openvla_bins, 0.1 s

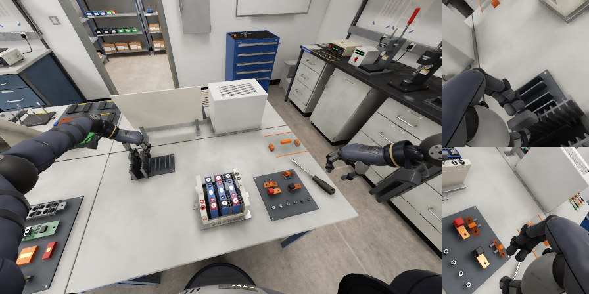R 381 83 510, 0 67 74, -62 -59 53, 27, tips 15 26 124, 24 68 125, 6 68 125, -10 40 66, -21 39 60. L -374 29 733, 4 67 74, -97 20 -13, 24, tips 15 -27 124, 23 -66 125, 7 -67 125, -10 -40 66, -22 -39 59. Base. Camera 676, 0 -67 -74

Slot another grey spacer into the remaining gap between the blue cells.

128 128 128 128 128 128 74 128 128 128 128 128 128 128 128 128 128 128 128 128 128 128 128 128 128 128 128 128 37 128 128 128 128 128 128 128 128 128 128 128 128 128 128 128 128 128 128
